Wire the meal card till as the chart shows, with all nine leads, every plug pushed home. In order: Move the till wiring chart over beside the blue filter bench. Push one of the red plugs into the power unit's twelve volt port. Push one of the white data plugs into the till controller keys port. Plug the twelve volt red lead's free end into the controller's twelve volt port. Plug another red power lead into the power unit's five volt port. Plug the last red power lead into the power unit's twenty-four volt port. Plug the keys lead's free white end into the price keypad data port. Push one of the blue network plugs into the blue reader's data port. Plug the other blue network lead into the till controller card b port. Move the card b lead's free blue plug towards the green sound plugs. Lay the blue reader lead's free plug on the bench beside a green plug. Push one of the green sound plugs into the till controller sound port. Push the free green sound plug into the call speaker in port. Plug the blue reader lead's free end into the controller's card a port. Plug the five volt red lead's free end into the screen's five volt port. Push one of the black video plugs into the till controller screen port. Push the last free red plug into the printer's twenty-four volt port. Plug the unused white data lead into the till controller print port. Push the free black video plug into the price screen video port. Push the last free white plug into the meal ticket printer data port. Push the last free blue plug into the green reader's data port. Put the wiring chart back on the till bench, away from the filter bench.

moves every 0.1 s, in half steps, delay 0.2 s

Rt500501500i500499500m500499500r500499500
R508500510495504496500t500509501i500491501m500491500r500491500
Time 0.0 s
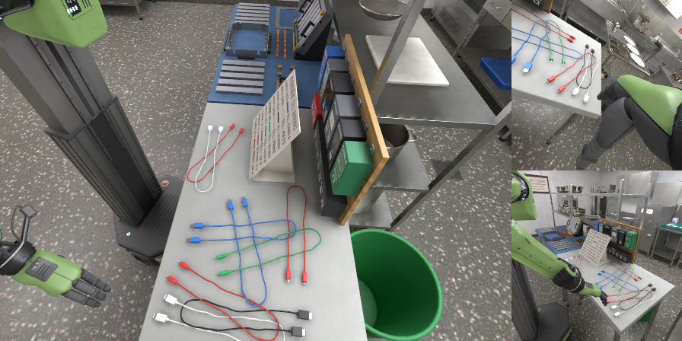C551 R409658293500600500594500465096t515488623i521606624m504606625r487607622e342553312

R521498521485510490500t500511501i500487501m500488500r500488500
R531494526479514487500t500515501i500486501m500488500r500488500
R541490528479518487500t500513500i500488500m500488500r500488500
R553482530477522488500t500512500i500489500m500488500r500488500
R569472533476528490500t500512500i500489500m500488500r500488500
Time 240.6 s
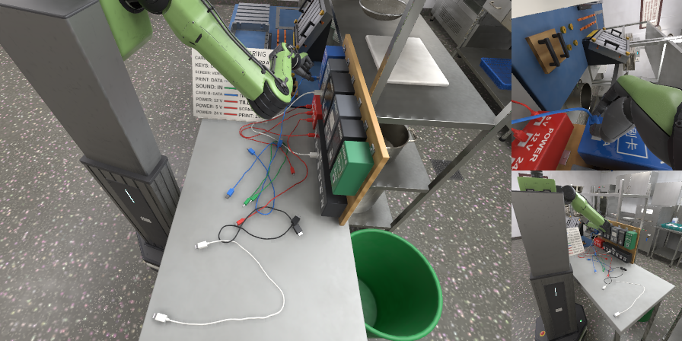C551 R563648489573569498507496600002t512536623i518560626m507545563r490543555e516603395

hold
Rt502513496i502488496
hold
hold
hold
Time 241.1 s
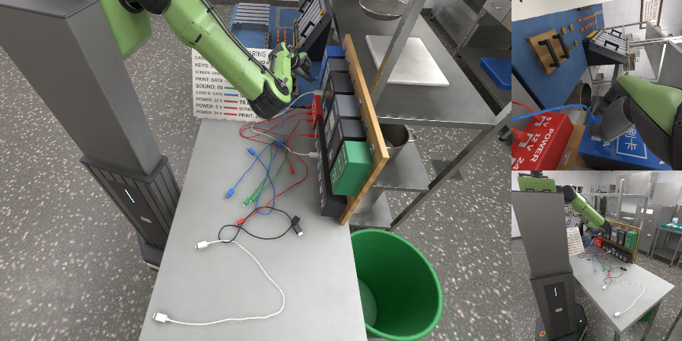C551 R563648489573569498507496600003t516534624i516560626m507545562r490543555e516603395

hold
R504500498
R508500498
R510500498
R510498500
hold
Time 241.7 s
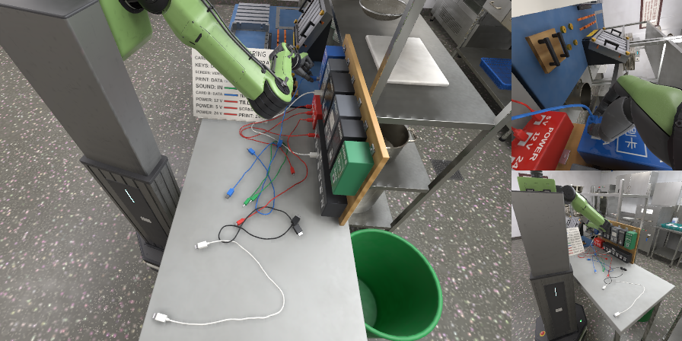C551 R564648489573569498507495600003t516534624i516560626m507545562r490543555e516602395

Rt500514495i502486495m500500501
R502500500500500500500t501517494i503483494
Rt500514495i502486495
Rt500518493i503482493
R498502500t501521492i504480492
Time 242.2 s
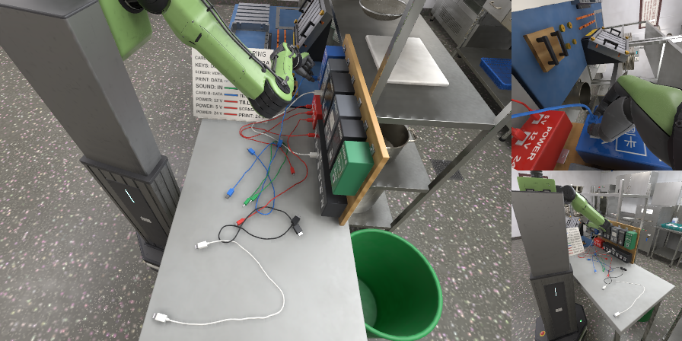C551 R565647489573568498507495600003t516535624i516560626m507545563r490543555e516602395

R494502500t501523491i504477491
R492500502t502521492i503479492
R490498502t502523491i500477490
R494500502t505520492i498479491
R498500502t506512496i498487495m500500499
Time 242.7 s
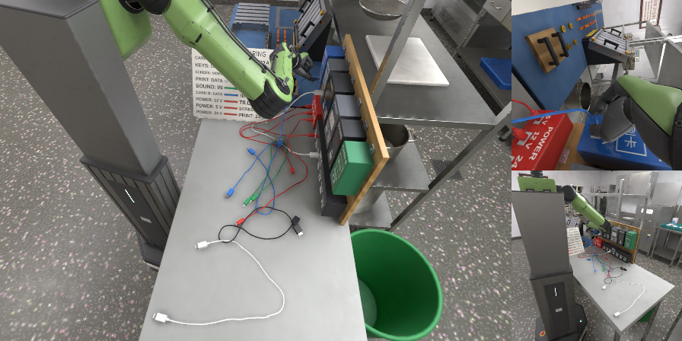C551 R564648489573569498507495600001t512536623i521559626m507545563r490543555e516602394

Ri501488496
R500500500500500500500
hold
hold
R498500502
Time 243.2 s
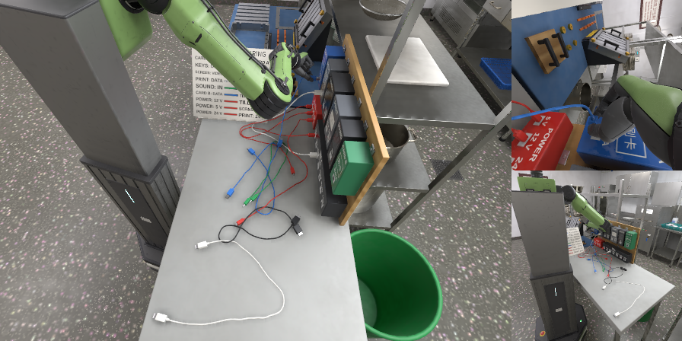C551 R563648489573569498507495600003t515534624i515560626m507545562r490543555e516603395

R500500502
R504500500
R506500500
R508500500
R508498500500500498500t501513496m500500501
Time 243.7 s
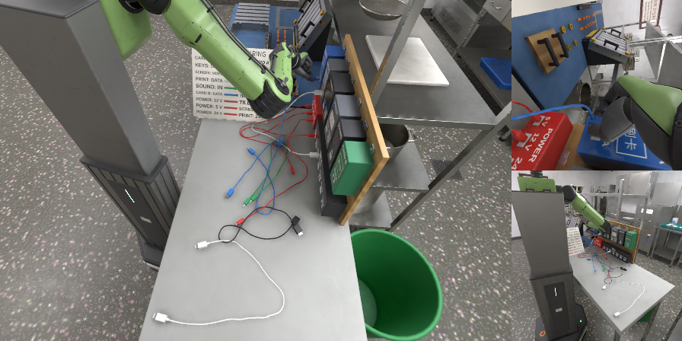C551 R564648489573568498507495600003t516534624i515560626m507545562r490543555e516603395

hold
R502500500t500514495i502486495
Rt500517494i503484494
Rt500520493i503481493
Rt501522492i504479492
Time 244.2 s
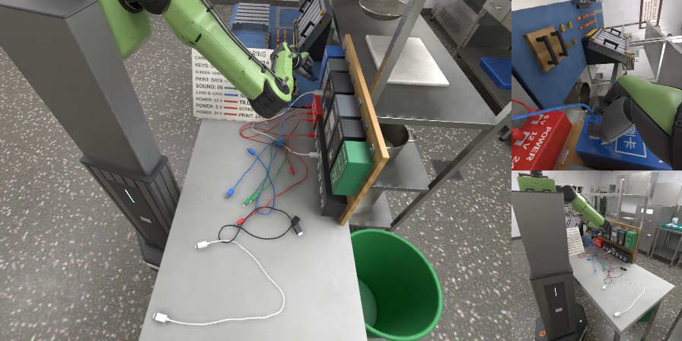C551 R565647489573568498507495600003t516534624i516560626m507545563r490543555e516603395

Rt501524490i504476490
Rt502526489i505473488
hold
hold
R498502500
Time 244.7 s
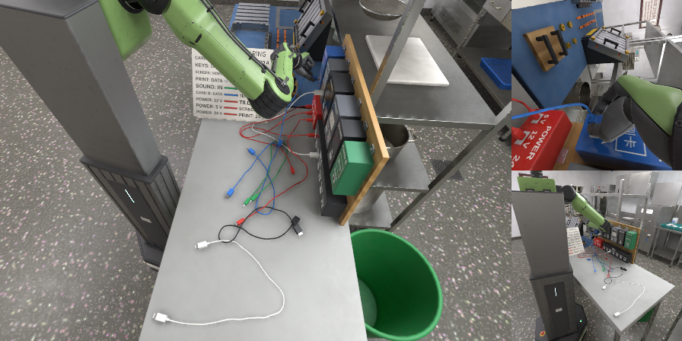C551 R565647489573568498507495600002t516535624i516560626m507545563r490543555e516603395

R494500500
R492500500500500502500t501523491i504477490
R490500500t501515495i503485495m500500499
R494498502t500512496i500488496
Rt504511496
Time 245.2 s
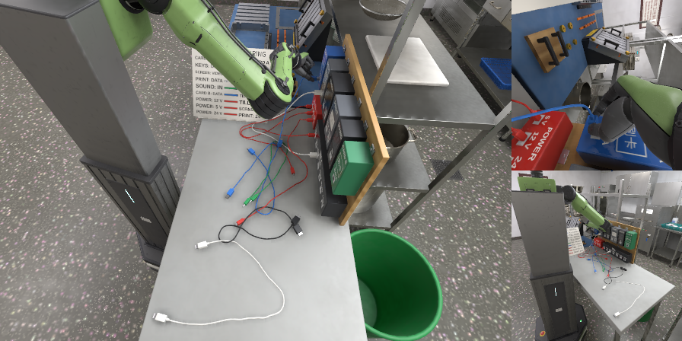C551 R564648489573569498507495600002t513536624i520559626m507545563r490543555e516603395

R500500502
hold
Rm500500501
hold
hold
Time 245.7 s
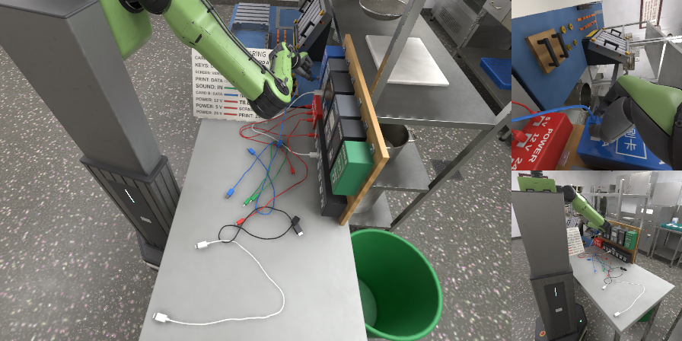C551 R563648490573569498507495600003t514534624i515560626m507545562r490543555e516603395

hold
hold
R502498500
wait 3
R498502500
R500504500
R502502500
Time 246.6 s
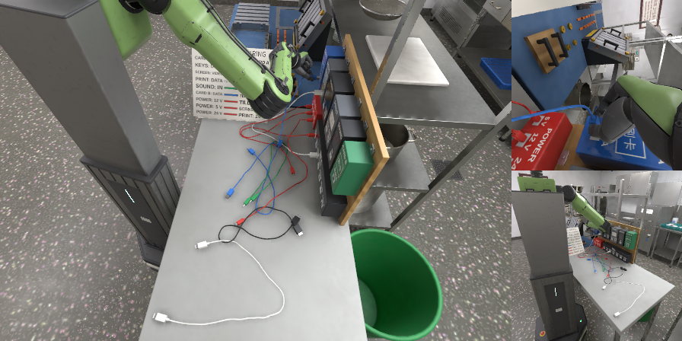C551 R564647490573568498507495600003t514534624i515560626m507545563r490543555e516603395

R504500500
R508498500
R508498500500500498500
R506500500
Rt501514496i502486495
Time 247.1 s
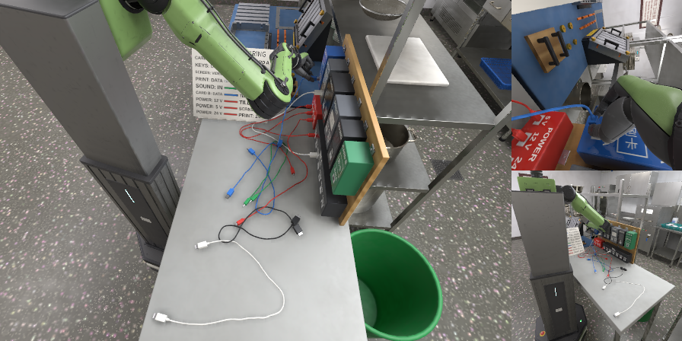C551 R564648489573568498508495600003t515534624i515560626m507545563r490543555e516603395

Rt501517495i503483494
Rt501519494i503481493
Rt502522492i504478491
R502500500t502524490i505476489
Rt502526489i505473488
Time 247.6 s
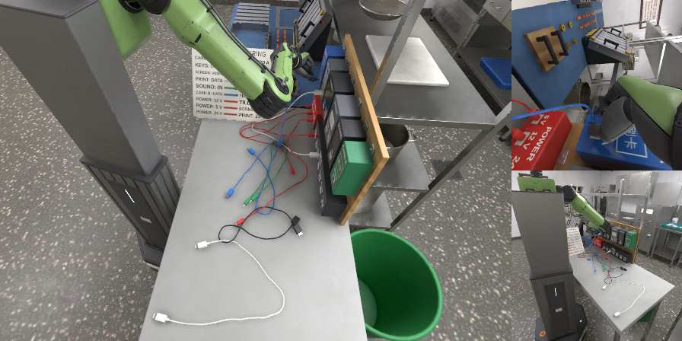C551 R565648489573568498507495600003t516535624i515560626m507545563r490543555e516603395

R502500496i505474488
R504498492
hold
R506500496500500500500
R506502496
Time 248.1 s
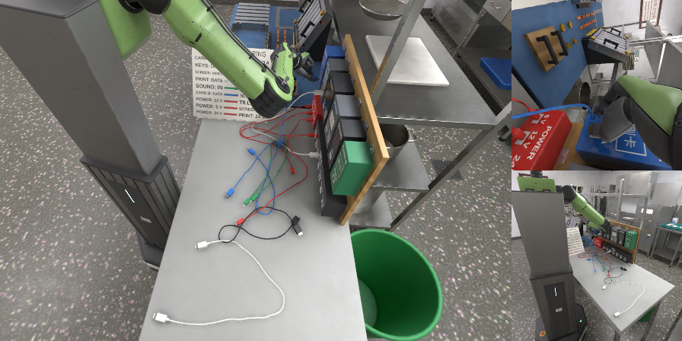C551 R565647489573568498507495600002t515535624i516559626m507545563r490543555e517601394

hold
hold
R508502496t503527488i505473487
R510504492t503528487i505472486
R512504492t503529487
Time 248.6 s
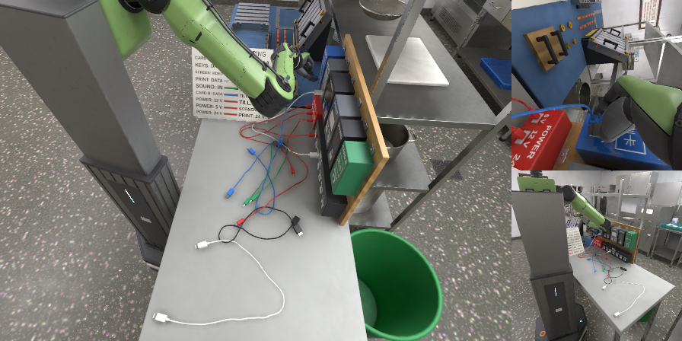C551 R565647489573568498507495600002t515535624i516559626m507545563r490543555e517601394

R512504492
R514504490
R516504491
R518504489
R520506487
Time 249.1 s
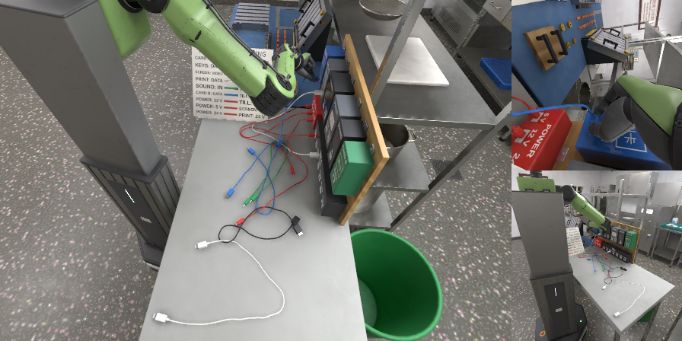C551 R566647488573568499506494600002t515536624i516560625m507545563r490543555e518600393

hold
R520506489
hold
R518506489t503527488i505470486
Rt503530486i506466483
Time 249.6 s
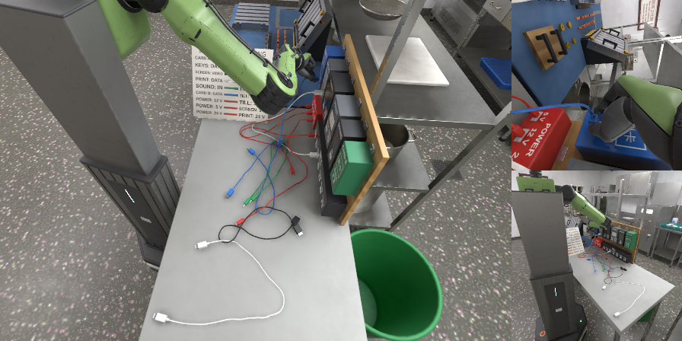C551 R567647488573568500506494600001t516537623i516561626m507545563r490543555e519599393

R520508489t504532484i507463481
R524510487t504533483i507463480
R526510485
R524510485
hold
R520508485
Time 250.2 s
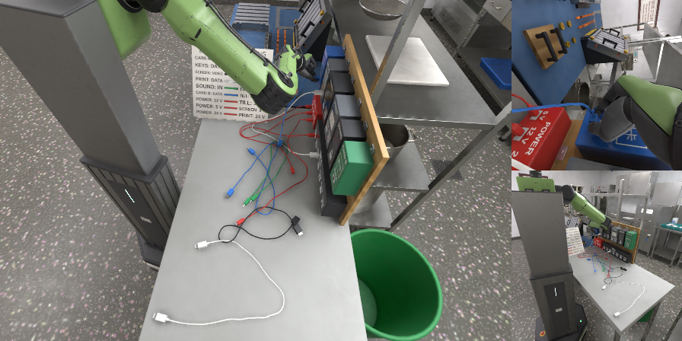C551 R568648488573568500506494600001t516538623i516562626m507545563r490543555e519598393

hold
R520508485
hold
R522508487
R524508487
R524508489498504500500
R526508489
hold
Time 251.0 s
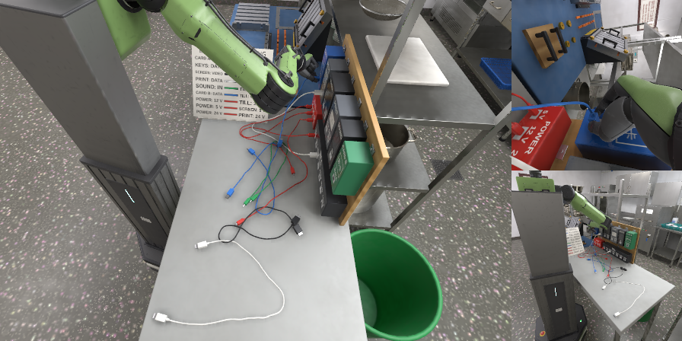C551 R568648487573568500506494600000t517539623i516562626m507545563r490543555e519598393

R522508489t502524489i505469486
R508504496498502500500t500508497i501489497
R494502504500500500500t500499500i500501500
R494502504t500498500i500502500
R496500502500500500500t501497500i500503500
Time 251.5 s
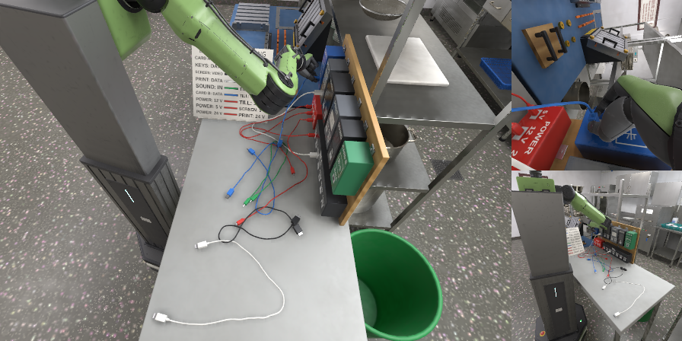C551 R568648488573568500506494600002t517537623i516564626m507545563r490543555e518599393

R496498504t501496500i500503500
R496498506t499493501i499503499m500499505r500498504
R498500502t498494501i499501499m500499506r500497506
Rt498495501m500500506r500497507
R496494500i500499500m500500502r500499506
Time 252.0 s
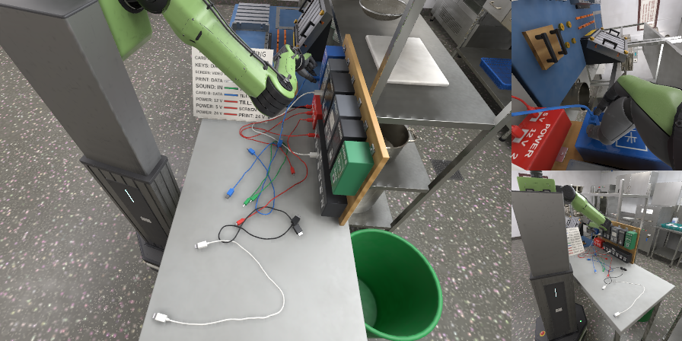C551 R567648488573568500506494600010t517531623i515568626m507544566r490542557e518600393

R492486500i500499500m499500502r500500505
R482480501m499500502
R474474499t500497500i500502500
R466474491498506502500m500500502
R463478481498512504500i500501500m500500502
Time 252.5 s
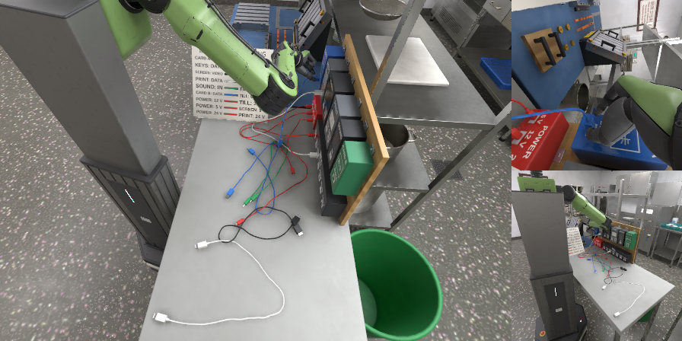C551 R563644489573568500506494600014t515527624i515568625m506544571r490540566e519597393

R461486473496514506500m500500502
R465494471496514506500m500500502
R479498481m500500502
hold
R500502498498502500500
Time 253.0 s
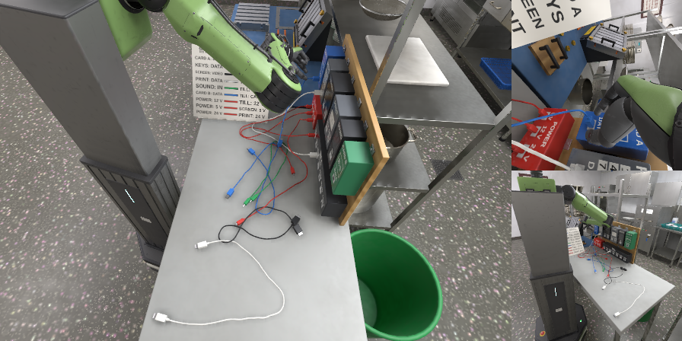C551 R555640482570571491516497599017t515525624i515570626m506544573r490540566e521594390

hold
R500500502500500500500
R498496502
R498488500e502488500
R500474500e502472500
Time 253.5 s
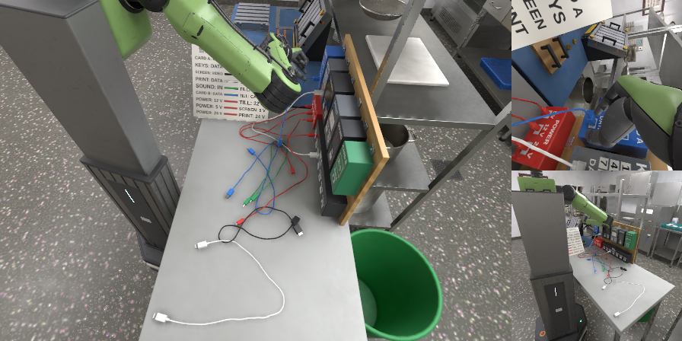C551 R554640482570571490517498599017t515525624i515570626m506544574r490540566e520594390

R500460500e502458500
R500450500e504450500
R500450500e504450500
R500456500e500458500
R500470502e496470500
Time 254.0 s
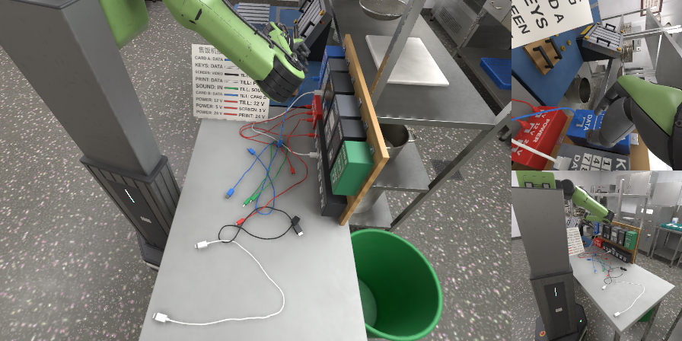C551 R555631482570571490517497599017t515525624i515570626m506544574r490540566e521586390

R500486502
hold
hold
R481510477494506504500
R461524455490512508500
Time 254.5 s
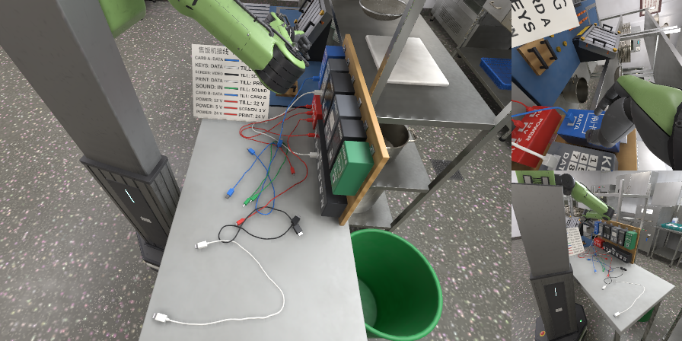C551 R555626482570571490517498599017t515525624i515570626m506544574r490540566e520579390

R448530438486516512500
R440532430484520511500
R436534426482522513500
R436534426482520513500
R438530424482520513500
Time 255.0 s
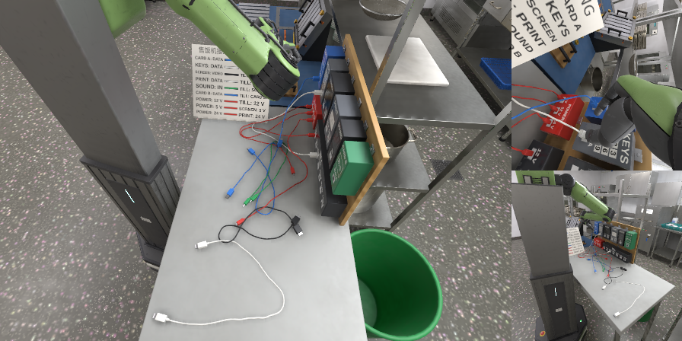C551 R542633467561575473530511595017t515525624i515570626m506544574r490540566e517581386

R438528424482522513500
R436526424484524513500
R436526424484524513500
R436526424482522515500
R438526424482522515500
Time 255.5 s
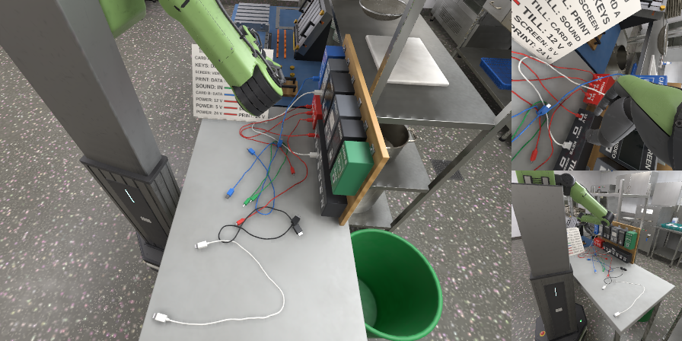C551 R523641443541575448547532582017t515525624i515570626m506544574r490540566e506587376

R438526424482524513500
R438524424480524513500
R440522426480522513500
R442522428482520513500
R450518438484518511500
